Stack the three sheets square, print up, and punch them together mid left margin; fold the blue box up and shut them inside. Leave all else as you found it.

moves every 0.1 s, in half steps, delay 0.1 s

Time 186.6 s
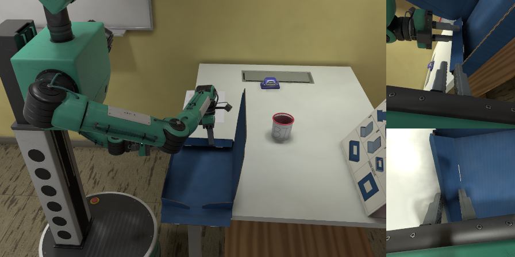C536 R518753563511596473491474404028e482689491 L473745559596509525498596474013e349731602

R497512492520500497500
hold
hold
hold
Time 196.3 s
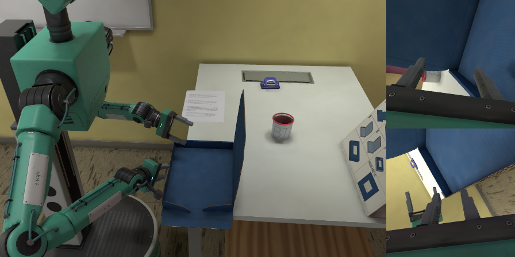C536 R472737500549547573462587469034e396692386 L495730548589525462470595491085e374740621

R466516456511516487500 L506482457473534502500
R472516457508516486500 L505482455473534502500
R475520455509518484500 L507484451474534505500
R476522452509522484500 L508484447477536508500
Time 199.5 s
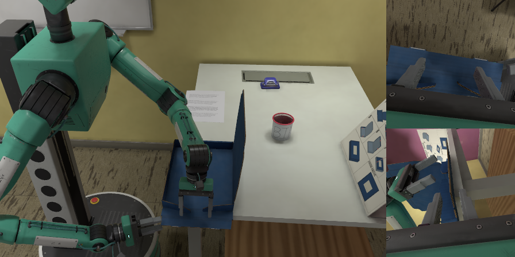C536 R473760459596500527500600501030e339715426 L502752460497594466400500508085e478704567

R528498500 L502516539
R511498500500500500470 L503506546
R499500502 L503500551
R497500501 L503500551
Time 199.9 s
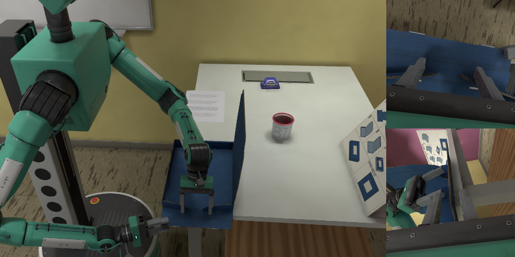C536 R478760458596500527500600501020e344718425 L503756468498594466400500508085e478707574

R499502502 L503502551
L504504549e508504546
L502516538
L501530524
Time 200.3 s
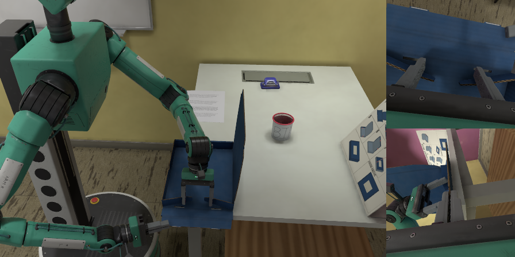C536 R478761459596500527500600501002e344718425 L504756478498594466400500508085e479709584

L497528512
R497500501498502499500
L499508502
hold
R499500502
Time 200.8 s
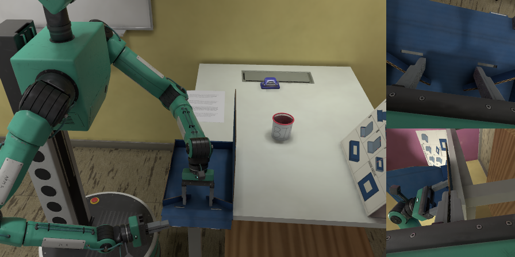C536 R478761459596500527500600501002e344718425 L504759480498594466400501508085e479711587

R500500515e496510520 L500508517
R501500535e494518532 L501508535
R502500548e496522537 L504508549
R503500551498500499500e499522536 L503508551499500502500
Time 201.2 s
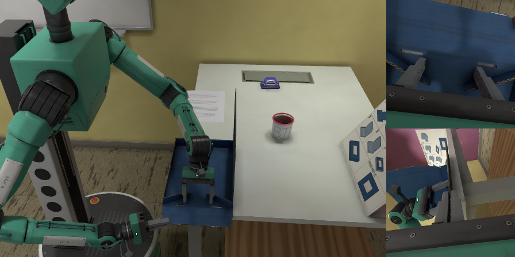C536 R478761463597500526500600501002e343720428 L504759484498594466400501508085e479711590

R504500549 L504508549
R502500548 L502508548
R501500535 L499508534
R499500519498498499500
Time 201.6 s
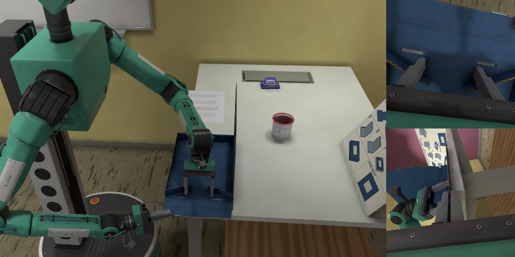C536 R479761472597500526500600501002e343724436 L505759494498594465400501509086e479712599

R500498506482498502500 L499508504
R499498504462498502500
R498496506449498503500
R499496508447500505500
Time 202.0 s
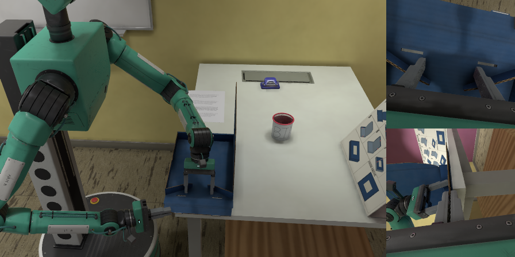C536 R479760473596505526499599485002e342724438 L505759494498594466400501508085e479712601

R498498510447500505500
R498498510447500505500
R499498513445500504500
R499498513445500504500
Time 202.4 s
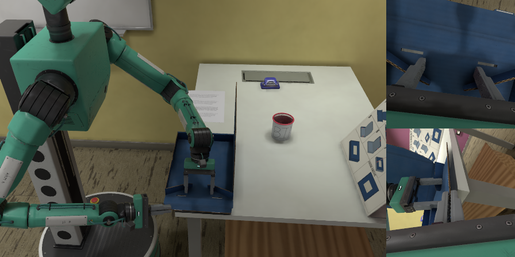C536 R479757473596517522496587451003e339724442 L505759494498594466400501508085e479712601

R499490514447500505500
R500480517447500505500
R501470520449498503500
R500464522452498502500e501506520
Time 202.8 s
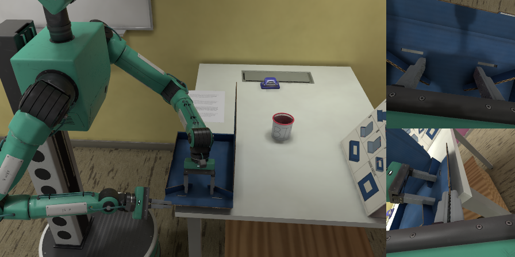C536 R479754475595527513492563423002e337726450 L505759494498594466400501508085e479712601

R500466526452498502500
R502468529450496502500
R503472531450496502500
R502476533450496502500
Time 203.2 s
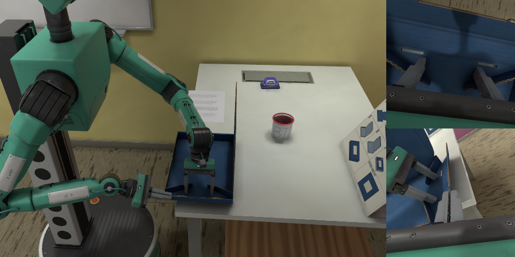C536 R480748480594533502491532406002e337728456 L505759495498594466400501508085e479712601

R502480533450496502500
R502484533450496502500
R500488526465496501500
R500494515
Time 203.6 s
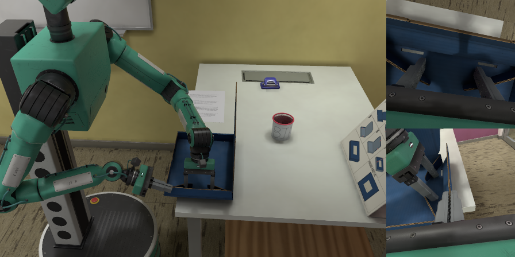C536 R480744485593535490490497401002e339731466 L505759495498594466400500508085e479712601

hold
hold
R501496513478496500500e505504504
R501494524459496501500e508506523
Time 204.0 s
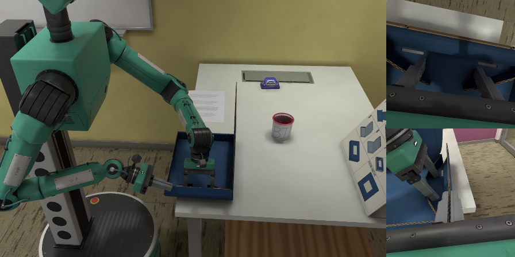C536 R480744486593535488490493401002e339731468 L505759495498594466400501508085e479712601

R502496529450496502500
R502498529449496503500 L499504502
R500500526449496503500 L500482511
R501500524452496502500 L502454522
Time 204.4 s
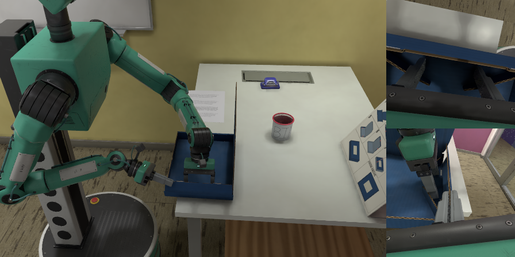C536 R481743491592531477491459409002e341732477 L505759495497594466400500508085e479712601

R499500514469498503500 L502434527
R499500508484498502500 L500430526
R499502504478498502500e508504497 L500432526
R500508506462500502500 L502436522502496501461
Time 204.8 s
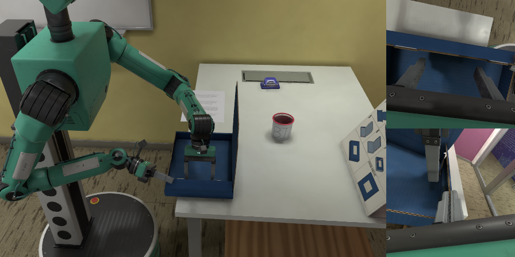C536 R481744494592528472493441419002e341733481 L506746500497594466400500508085e481709606

R499510508455500504500 L504462506507476499500
R498510510453500505500 L507486488513454494500
R500512506453500505500 L510500476517440494500
R500512506453500505500 L511500477519438495500
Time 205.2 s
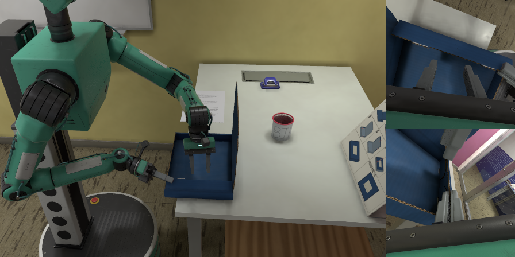C536 R481745495591519464495418443002e343733481 L507740501506596472401502486046e483706605

R499512504455500506500 L509500478517438494500
R499512504457500505500 L508500480518438492500
R499508502473500502500 L506498479518438492500
R499504502488500502500 L506496479517438494500
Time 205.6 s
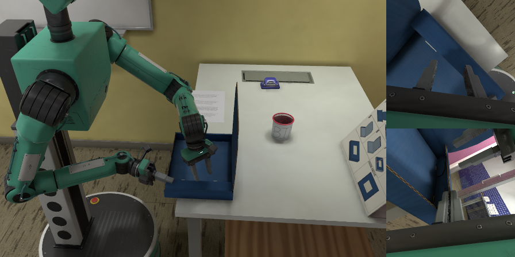C536 R481747496591510459497404471002e346735481 L510740496519598490418511444046e483706591

L506498481517438494500
L506498481517438494500e493482426
L503496482517440494500e506462431
L503496482518440492500e516442433
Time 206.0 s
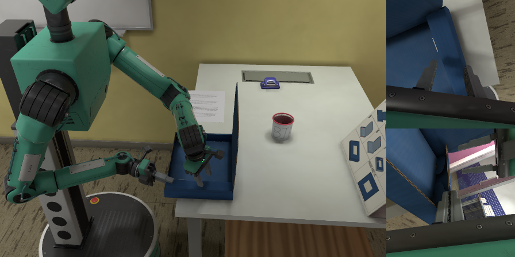C536 R481747496591509459497404472002e346735480 L511740491522597512451522416046e481704575

L503496482518438492500e514432432
L503496482516442493500e507436434
L500496489509464495500e504458458
hold
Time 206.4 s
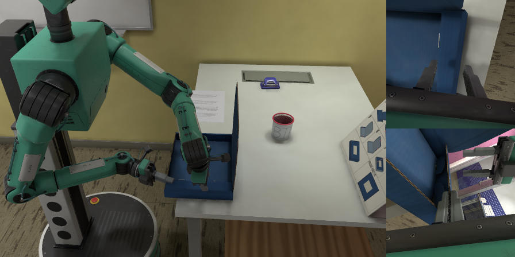C536 R481747496591509459497404472002e346735481 L512740487517593532490534407046e484691561

hold
hold
hold
hold
L501512498502498501500e499492491
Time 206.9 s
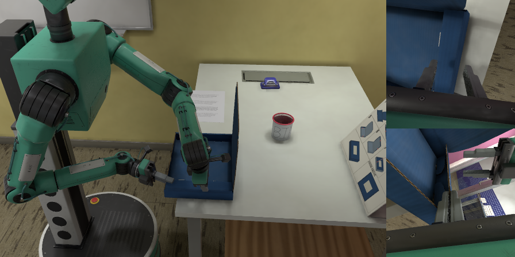C536 R481747496591509459497404472002e346735480 L512740487517593533492534406046e484689559

L500528494504498500500e498486482
L501534492504498500500e494492478
L500534494
L500530500502500501500
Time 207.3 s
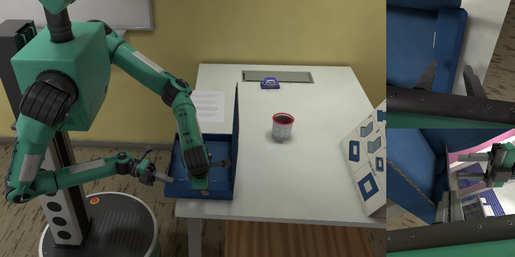C536 R481747496591509459497404472002e346735481 L512745486517592535493537407046e483688556

L499524504
L497512503
L499504504
hold
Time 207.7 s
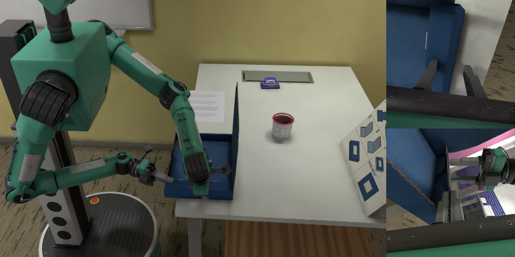C536 R481747496591509459497404472002e346735481 L512750486516592536493538408046e482689555

hold
L500500504
L499504508
R500500500
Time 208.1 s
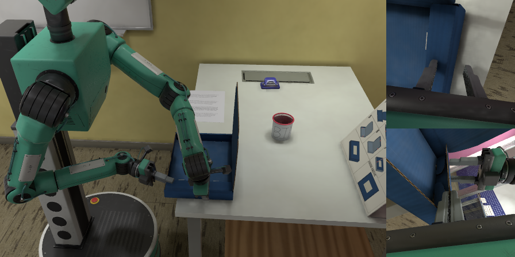C536 R481747496591509459498404472002e346735481 L513750486516592536493537408046e482690555

R500498500500500500510
R500494500 L500502506
R499500502
hold
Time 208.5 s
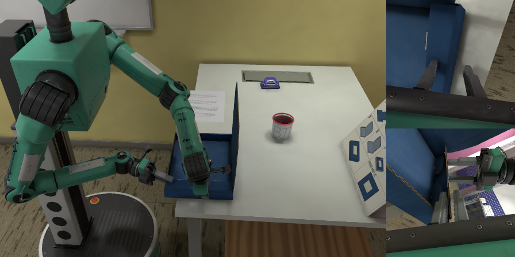C536 R481746496591509459498404473011e346735481 L512750486517592536492538408046e482690556

R497502503
R484500509
R468500515
R457498522
R458494520
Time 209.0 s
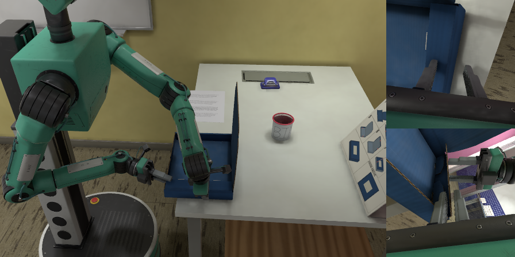C536 R478746497591510460498404472012e344734480 L512750487516592536493538408046e482690556

R462494519
R465494516
R476496512
hold
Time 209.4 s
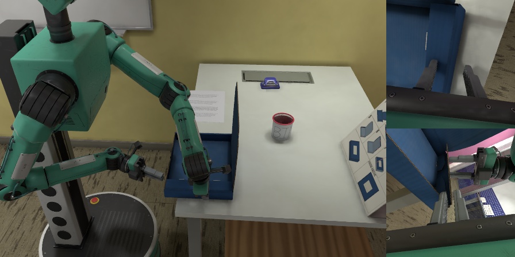C536 R470745501591510459498404472012e338731480 L512750487516592536493538408046e482690556

hold
hold
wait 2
R501498503
hold
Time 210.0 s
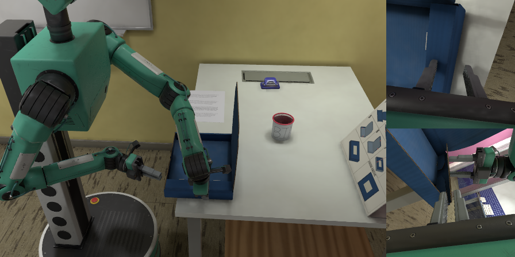C536 R469745502591509459498404472012e337730480 L512750487516592536493538408046e482690556

hold
hold
L501506513507500499492
L501508520512500498485
L502512518503500499500
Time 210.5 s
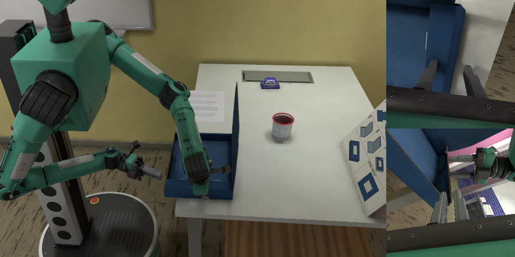C536 R469745502591509459498404472012e338730480 L512750487517591538493540409046e482690555

L500518511487500501495
L500520511471498502500
L501520509462500502500
L500520511464500503500
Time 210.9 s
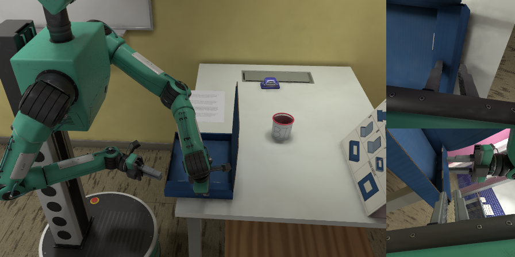C536 R469745502591509459498404472012e338730480 L513751490517593533493535406028e483692561

L501520513469500503500e511526571
L500516511480498503500
hold
hold
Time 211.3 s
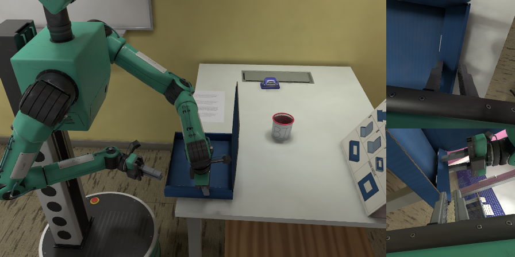C536 R469745502591509459498404472012e338730480 L513753492515598514493515401027e486696574

R497498501
hold
R500498500497498501488 L497506501498500499500
R513498494492494510500 L497510501491500501500
